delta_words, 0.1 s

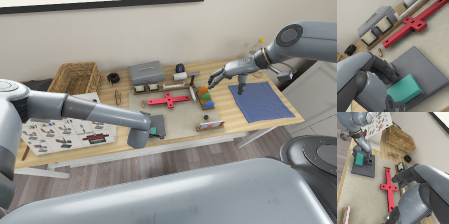R 231 376 346, 0 100 -1, -94 0 34, 96, tips 17 -13 122, 29 106 123, 6 107 125, -13 40 67. L -113 639 274, 0 100 2, 16 2 -99, 45, tips 17 -17 124, 26 -76 125, 6 -81 125, -13 -40 66. Base. Head -10 58. Camera 704, 0 85 53, 100 0 0

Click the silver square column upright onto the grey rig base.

R right 0t500500500i500500500m500500500r500500500 L right 3 up 17 away 10 tipaway 0 close 2t500500500i500500500m500503500r500500499 B500500500 E500499
